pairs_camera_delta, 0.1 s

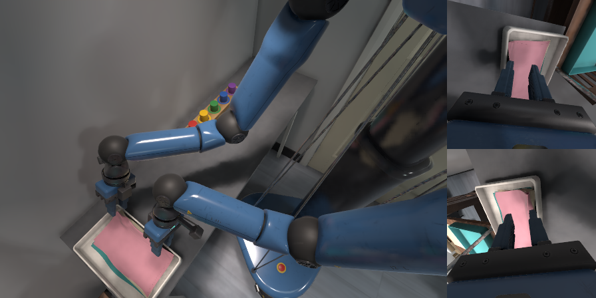R -329 182 664, -25 80 55, 52 -36 77, 28. L -174 272 602, -24 80 54, -52 36 -77, 29. Base. Camera 748, -1 -56 -83

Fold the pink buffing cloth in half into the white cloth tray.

R: position x=+1 y=-3 z=-2 rotation rx=+0.0 ry=-0.1 rz=-0.2 grip=+4 | L: position x=+0 y=-3 z=-2 grip=+4 | base forward=+0 left=+0 turn_left=+0.0
